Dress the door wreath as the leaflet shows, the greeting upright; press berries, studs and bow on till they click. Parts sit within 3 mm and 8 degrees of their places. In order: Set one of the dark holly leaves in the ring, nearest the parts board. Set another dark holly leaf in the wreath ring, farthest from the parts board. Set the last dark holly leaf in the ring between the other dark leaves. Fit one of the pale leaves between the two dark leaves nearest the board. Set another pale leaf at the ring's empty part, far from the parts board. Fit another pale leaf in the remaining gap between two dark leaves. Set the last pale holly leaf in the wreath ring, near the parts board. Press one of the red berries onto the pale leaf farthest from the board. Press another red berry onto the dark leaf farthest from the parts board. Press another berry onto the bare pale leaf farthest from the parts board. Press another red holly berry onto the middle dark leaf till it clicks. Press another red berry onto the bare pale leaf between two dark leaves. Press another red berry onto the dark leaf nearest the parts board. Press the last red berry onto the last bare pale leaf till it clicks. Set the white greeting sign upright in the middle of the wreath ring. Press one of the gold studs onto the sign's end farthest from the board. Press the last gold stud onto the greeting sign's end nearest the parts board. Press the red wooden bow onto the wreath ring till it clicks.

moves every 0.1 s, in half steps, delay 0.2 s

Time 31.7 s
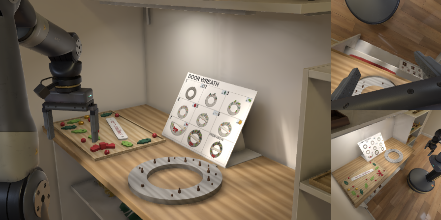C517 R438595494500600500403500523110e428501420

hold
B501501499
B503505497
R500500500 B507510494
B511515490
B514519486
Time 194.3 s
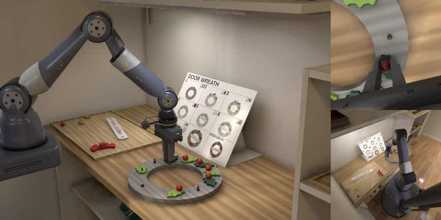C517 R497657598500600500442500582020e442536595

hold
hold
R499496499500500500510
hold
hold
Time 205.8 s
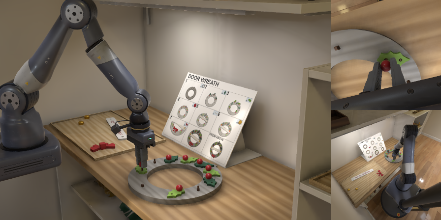C517 R474653578500600500442500582019e430523583

R499506501
R499506499
hold
hold
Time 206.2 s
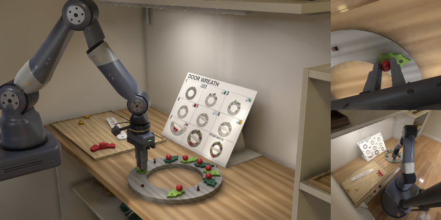C517 R474655578500600500442500582019e431524583

hold
hold
R499500501
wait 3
R499504501
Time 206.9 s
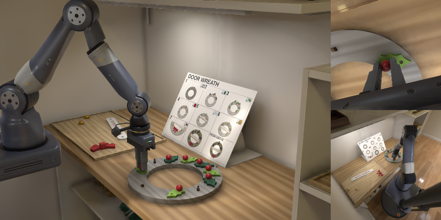C517 R474655578500600500442500582019e432525583

R499510501
R499514501
R499514501
R499514501
hold
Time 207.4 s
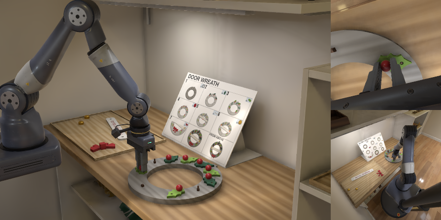C517 R474657578500600500443500582019e433526583

R497502500
R497498500
R497496500
hold
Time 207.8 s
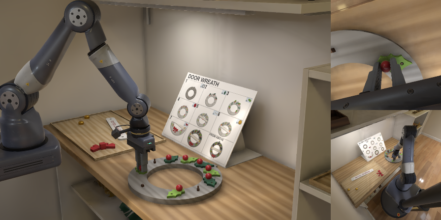C517 R474657578500600500442500582019e433526583

hold
R497498500
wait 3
R499498499500500500511
hold
hold
R499500501
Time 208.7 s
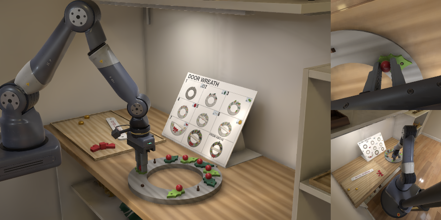C517 R474657578500600500442500582026e433526583

hold
hold
hold
R500478500
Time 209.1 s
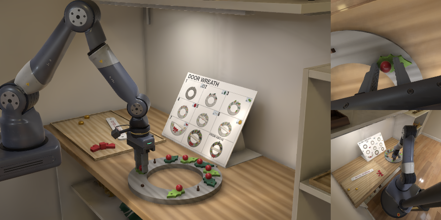C517 R474657578500600500442500582030e433526583

R499456504
R493444521500494500500
R484444547500486500528
R475458580500480500500
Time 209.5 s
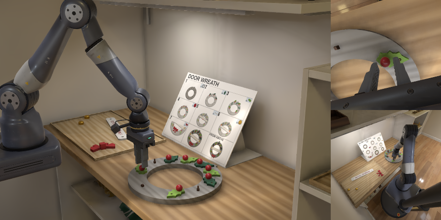C517 R473651579500600500442500581030e430523583

R467476609500472500500
R462490621501466501500
R462496621501464501500
R462500624500460500500
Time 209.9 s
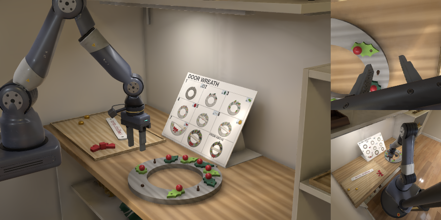C517 R467643601500600500426500568058e420516596

R464500623500456500500
R462500621501456501500
R462500624503454500500
R464500623503454500500
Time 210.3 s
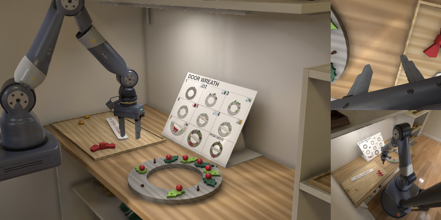C517 R460643624500600499411501545058e417515606

R462500621501454501500
R464500623501456501500
R462502624501456501500
R462502621503458500500
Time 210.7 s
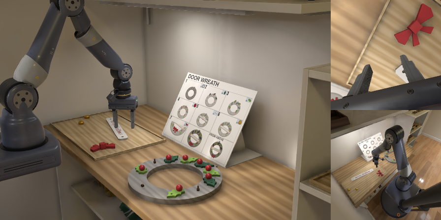C517 R452643651500600499401500512058e413517620

R462502621501462499500
R467506612500468500500
R470510600501474501500
R475514580503480500500
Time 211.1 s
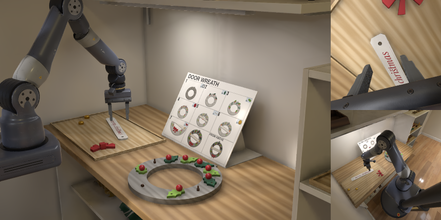C517 R444644678500600499402500482058e409521634

R480518565503486500500
R486520545501492501500
R490522530500496500500
R496520516
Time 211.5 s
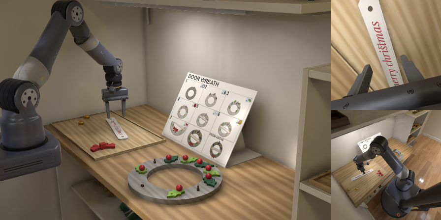C517 R439647695500600500405500469058e407528645

R497516506
R500510500
R500506497
R500502497
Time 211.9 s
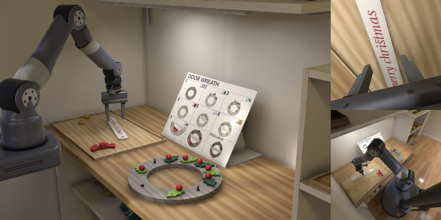C517 R438652698500600499405500468058e407533649

hold
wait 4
R500498494
hold
R500498497
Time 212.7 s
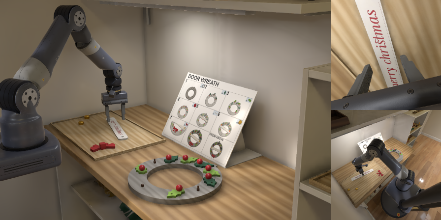C517 R438652698500600500405500468058e407533649

hold
R499502499
R499516499
R499532499
R499538499
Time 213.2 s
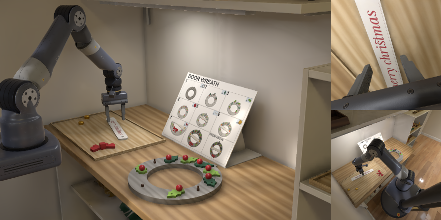C517 R438654698500600500405500468058e407534650

R499534499
R499524499
R499514499
R500506497
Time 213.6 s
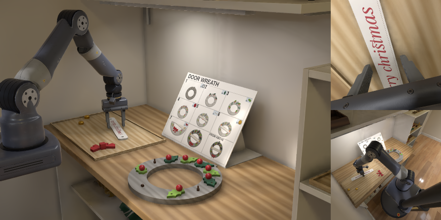C517 R437661698500600500405500468058e409538653

hold
hold
R500498497501500501473
hold
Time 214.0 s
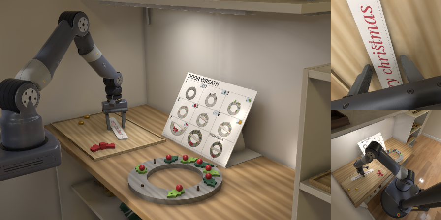C517 R437662698500600500405500468058e409539653

hold
R499498499
hold
hold
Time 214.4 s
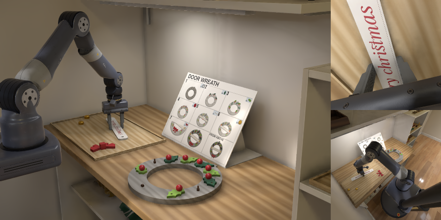C517 R438662698499600500405499468043e410539653

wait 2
R500478497
R501456496
R506434486
R514424469500498500500
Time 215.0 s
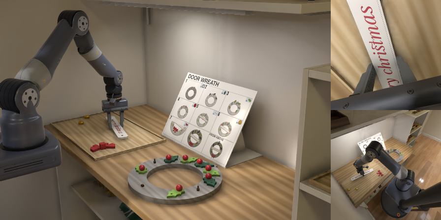C517 R438659698500600500405500468043e409538652

R533434431500496500500
R552454398500494500500
R559476383500494500500
R559490380499494499500
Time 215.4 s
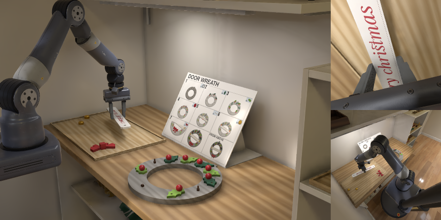C517 R444645685500600501406500465043e409525639

R559498380499494499500
R560500376500494500500
R560498379500492500500
R562498377499492499500
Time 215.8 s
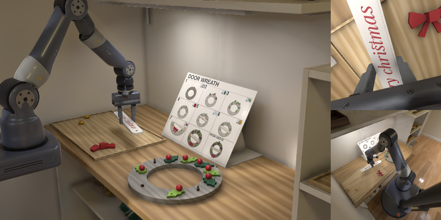C517 R457644659500600501408500461043e415521625

R560498379499492499500
R560500379499492499500
R560500379499492499500
R560500379499492499500
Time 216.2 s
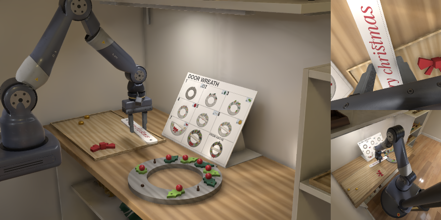C517 R470644632500600501411500455043e422520612

R562500380500494500500
R560500379500494500500
R560500379499494499500
R560500382499494499500
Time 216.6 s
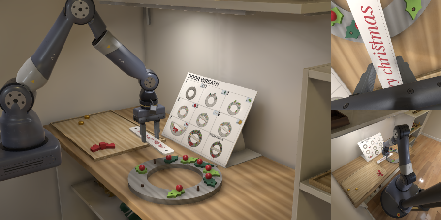C517 R482644609500600501413500451043e427521601

R554504390497494500500
R549506401
R542508417499498499500
R533510434
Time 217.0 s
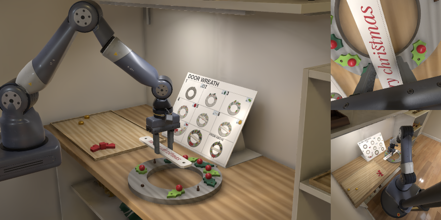C517 R496644582499600500415500447043e436528586

R524512451500498500500
R519514465
R510516479
R503514489
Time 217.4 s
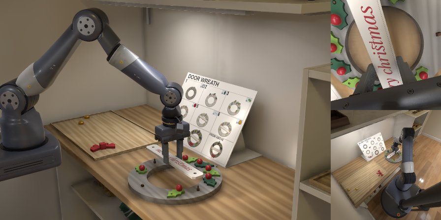C517 R501647571500600500416500446043e439532580

R500510497
R500506500
R499502501
hold
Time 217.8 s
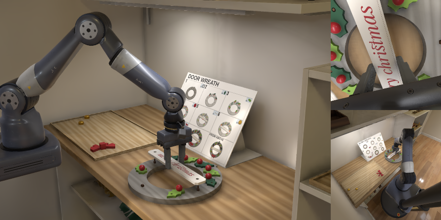C517 R503650569500600500416500446043e441536579

hold
hold
hold
R497500503
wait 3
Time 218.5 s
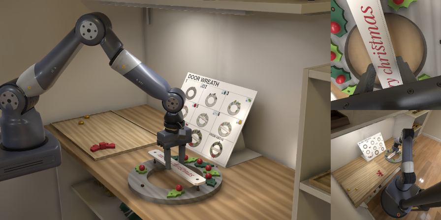C517 R502650569500600500416500446043e441536579

R499500501500498500500
R499504501500496500500
R499508501500496500500
R499510501
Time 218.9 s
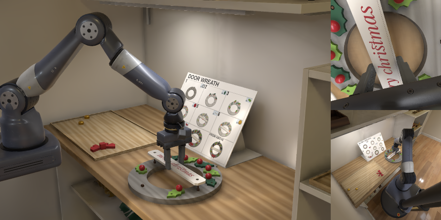C517 R502651569500600500416500445043e442536579

R499510501
R499508499
R499508499
R497508500
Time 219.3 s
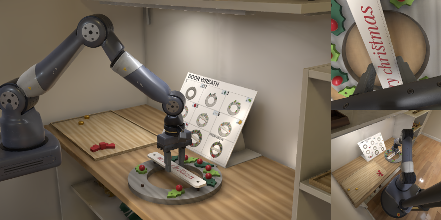C517 R502653569499600500417500444043e443537579

R499510501
R499510501
R500510500
R497508500
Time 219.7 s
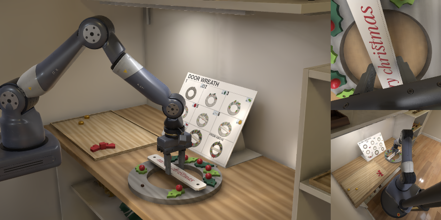C517 R502655569499600500417500444043e443538579

R497508500
R497508500
R499508499
hold
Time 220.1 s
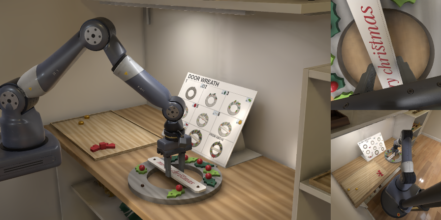C517 R502658569499600500417500444043e445540578

hold
R499498501
hold
R499498501500500500511
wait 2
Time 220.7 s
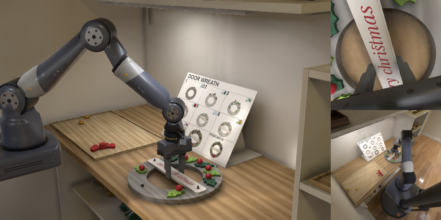C517 R502659569499600500417500444043e445540578

hold
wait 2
R499480499
R496458501
R486442517
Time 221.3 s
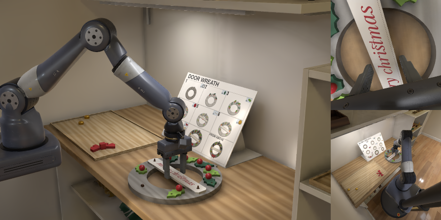C517 R502658569499600500417500444054e445540578

R473438538
R450450566
R432468590500500500484
R424484603
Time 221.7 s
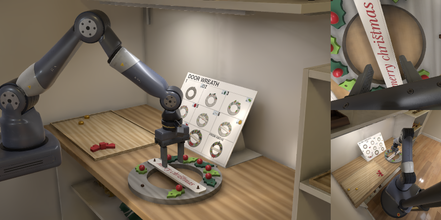C517 R498646575500600500417500444054e436529584

R422494606
R420498604
R420498604
R422500606
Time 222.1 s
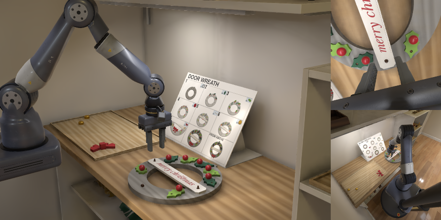C517 R484644595500600500417500444038e429522592

R423500604
R423498604
R422498606
R422500606
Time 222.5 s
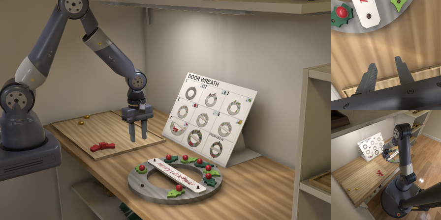C517 R467644617500600500417500444038e421517604

R422500606
R422498606
R422500606
R423500607
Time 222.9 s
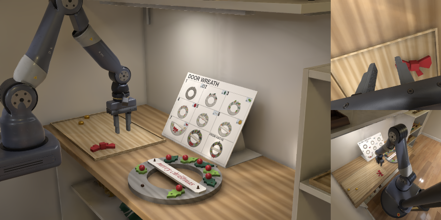C517 R450644640500600500417500444038e412515616

R423500607
R423500604501500499500
R423500604
R424500606
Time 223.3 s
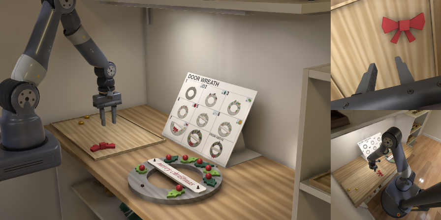C517 R433644663500600499417500444038e403516628

R423500607
R423500607
R424500603
R429504596
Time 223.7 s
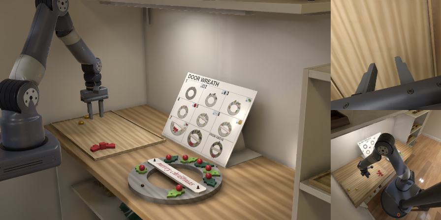C517 R416644686501600500417500444038e394519640

R436510586
R449514570
R460518556
R471522539
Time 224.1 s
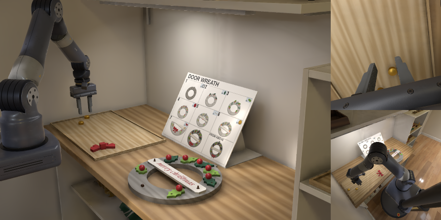C517 R400645707501600500417500444038e386526651

R480522525
R489520514
R496516504
R499510499
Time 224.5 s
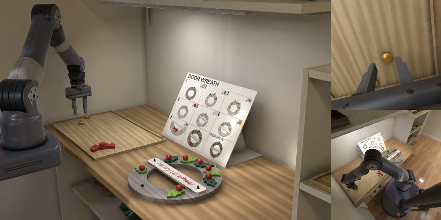C517 R394649717501600500417500444038e383532658

R500506497
hold
hold
hold
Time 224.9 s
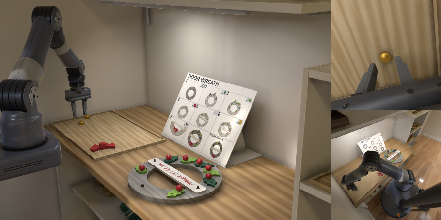C517 R393652718500600500417500444038e382534660

hold
hold
R503498497
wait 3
R500514497
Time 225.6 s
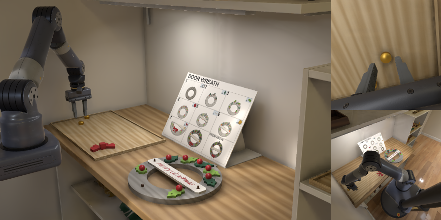C517 R393652718500600500417500444038e383534660

R500530497
R500538497
R500534497
R500522497
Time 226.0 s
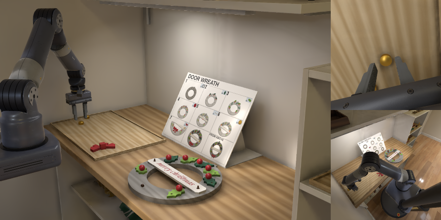C517 R393657718500600500417500444038e383536661

R500512497
R499504499
R499502499
hold
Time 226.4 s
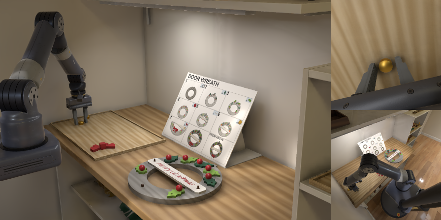C517 R393662717500600500417500444038e383540664

hold
R501498499500500500485
hold
hold
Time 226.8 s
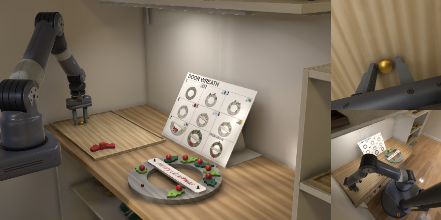C517 R393662717500600500417500444038e383540664

hold
R500498497500500500496
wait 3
R499478499
R501456496
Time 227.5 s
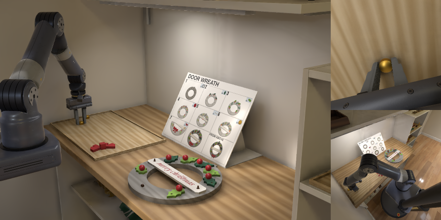C517 R393662717500600500417500444024e383540664

R510436485501502501500
R523428466500506500500
R544436437500508500500
R566454410500510500500
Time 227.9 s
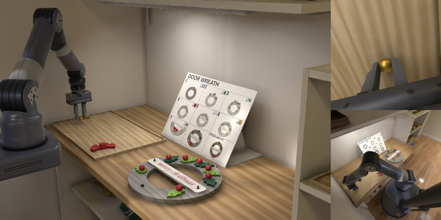C517 R395652715500600501416500445024e384531657

R576476397499512501500
R577490393497514500500
R577498390499514499500
R580498390500516500500
